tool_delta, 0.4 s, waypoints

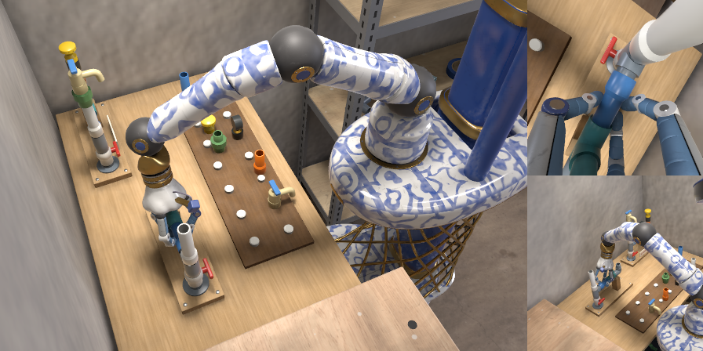R -195 967 613, 13 95 -29, -92 1 -40, 21, tips 0 -25 146, 11 10 142, -12 9 143. Base. Camera 1091, 0 78 63, 100 0 0

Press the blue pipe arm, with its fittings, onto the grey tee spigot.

R506499500499495500485t500516493i501489499m503489497 B500500501
